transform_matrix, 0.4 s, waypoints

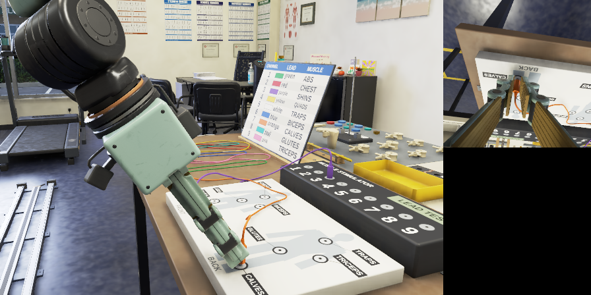R 628 -671 844, 54 1 -84, -1 100 1, 12. Base. Camera 454 -1122 1117, 33 91 -25, 94 -34 0
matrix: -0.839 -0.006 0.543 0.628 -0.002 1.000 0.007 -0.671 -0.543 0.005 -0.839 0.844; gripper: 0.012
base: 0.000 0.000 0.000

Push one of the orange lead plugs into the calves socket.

matrix: -0.850 -0.003 0.528 0.627 0.001 1.000 0.007 -0.671 -0.528 0.006 -0.850 0.831; gripper: 0.000
